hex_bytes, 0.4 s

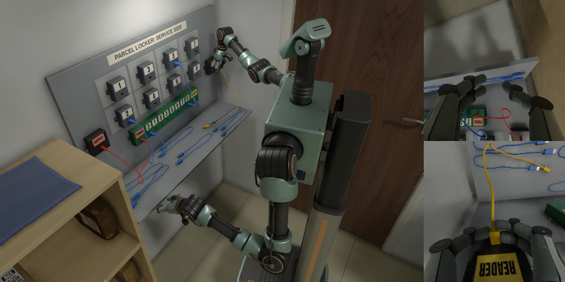R -6 775 1632, -21 97 13, -59 -2 -81, 7, tips 0 -14 129, 12 7 130, -12 14 130. L -242 971 807, -57 59 57, -77 -14 -63, 26, tips 0 22 145, 12 -22 147, -12 -21 146. Base. Camera 1849, -3 62 78, 100 5 0

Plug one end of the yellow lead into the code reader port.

82E7F37F8800800800C2B8006D189880095C8628008FE85F7F980081D800800800CA38008008008008008008008008008097FE803
